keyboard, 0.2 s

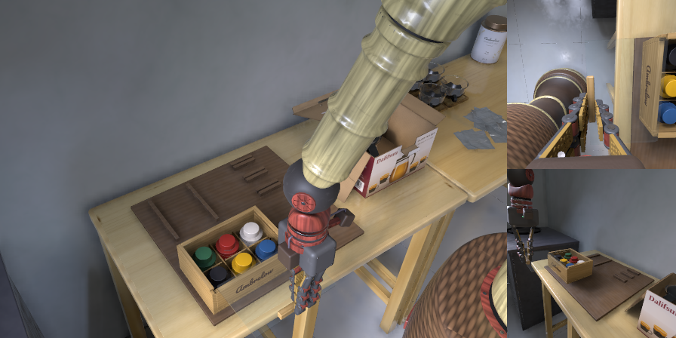R 97 756 484, 2 100 -3, -58 4 82, 11. Camera 1640, 1 67 74, 100 -1 0

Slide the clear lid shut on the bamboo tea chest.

> f10 s1 x11
